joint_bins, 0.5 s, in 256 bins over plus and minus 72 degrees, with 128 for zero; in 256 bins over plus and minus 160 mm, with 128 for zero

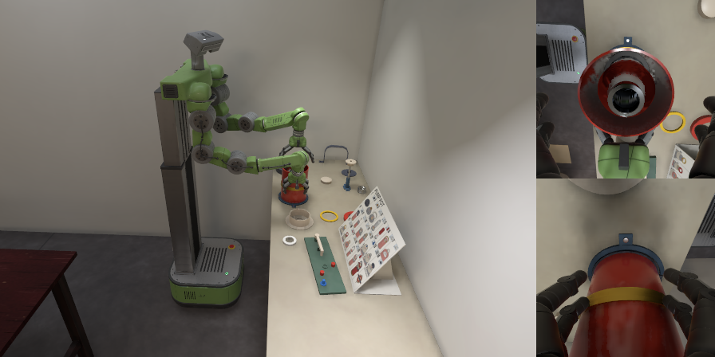R joints -3 -3 61 43 159 124 -38, 538 -84 102, -1 38 -93, -100 -2 1, 90, tips 18 -53 147, 18 53 147, -18 54 147, -18 -55 146. L joints -23 12 77 23 121 148 -35, 538 -3 240, -2 -2 -100, 100 2 -2, 126, tips 19 92 135, 18 -92 135, -18 -92 135, -18 92 135. Torso joints 716. Base. Camera 420 -1708 1086, -2 87 -49, 100 3 2

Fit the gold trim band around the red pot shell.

128 132 114 128 135 114 132 183 128 128 128 128 128 128 128 127 127 128 129 128 128 129 132 124 128 128 128 255 128 128 128 128 128 128 128 128 128 128 128 128 122 128 128 128
